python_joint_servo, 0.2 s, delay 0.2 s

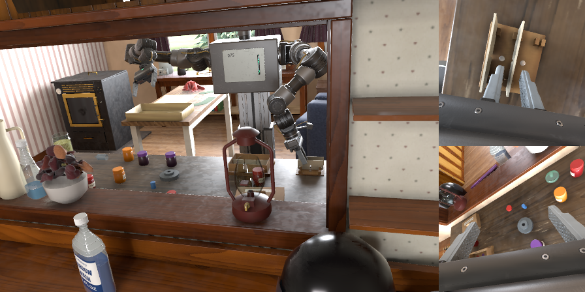R joints 42 98 -16 143 -60 -11 -20, 446 -427 391, 80 14 -58, -12 -91 -39, 110. L joints 95 19 -132 99 -72 -7 76, 497 307 51, 3 40 -92, 100 -7 0, 26. Torso joints 870. Camera 2031 355 753, -89 -25 -37, -23 97 -10
right.servo_j([0.739, 1.706, -0.274, 2.490, -1.049, -0.191, -0.346])
right.gripper.move(0.110)
left.servo_j([1.657, 0.330, -2.307, 1.729, -1.258, -0.129, 1.323])
left.gripper.move(0.026)
torso.move(0.870)

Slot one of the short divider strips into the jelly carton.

right.servo_j([0.740, 1.707, -0.276, 2.490, -1.048, -0.190, -0.346])
left.servo_j([1.644, 0.325, -2.314, 1.717, -1.247, -0.138, 1.321])
